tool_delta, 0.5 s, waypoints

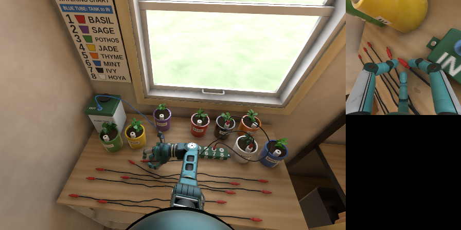R -124 789 398, -69 72 7, 72 69 -8, 28, tips 0 -22 152, 19 11 152, -20 11 153. Base. Head 6 48. Camera 818, 0 75 66, 100 0 0

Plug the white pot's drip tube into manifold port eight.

R500499522500501501499t500501500i500500500m500500500
